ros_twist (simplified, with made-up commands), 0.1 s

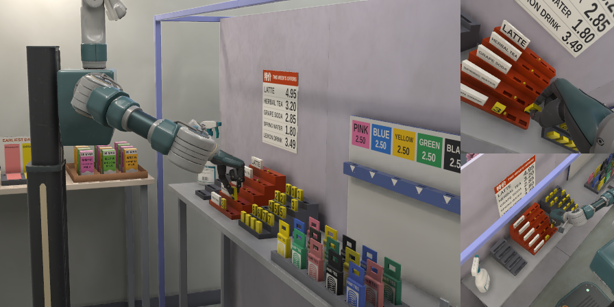R 467 -8 88, 16 3 -99, 97 17 16, 0, tips 15 35 124, 17 55 125, 7 44 65, -9 41 57, -21 39 52. Base. Camera 218 -1996 519, 12 98 -16, 99 -12 0

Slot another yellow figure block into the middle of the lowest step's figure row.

twist: {linear: {x: -0.034, y: 0.040, z: -0.086}, angular: {x: 0.00, y: 0.00, z: 0.00}}
gripper: {position: 0.000}
thumb: {thumb_x: 0.000, thumb_y: 0.000, thumb_z: 0.000}
index: {index_x: 0.000, index_y: 0.000, index_z: 0.000}
middle: {middle_x: 0.000, middle_y: 0.000, middle_z: 0.000}
ring: {ring_x: 0.000, ring_y: 0.000, ring_z: 0.000}
little: {little_x: 0.000, little_y: 0.000, little_z: 0.000}
cmd_vel: {linear: {x: 0.000, y: 0.000}, angular: {z: 0.00}}
